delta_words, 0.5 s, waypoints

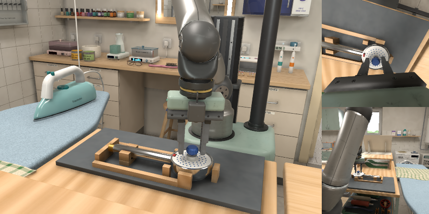R 73 283 554, 0 100 0, 100 0 -3, 35. Camera 1240, 1 33 94, 100 -2 0

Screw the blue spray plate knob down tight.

R right 1 up 2 near 1 ccw 3 close 18
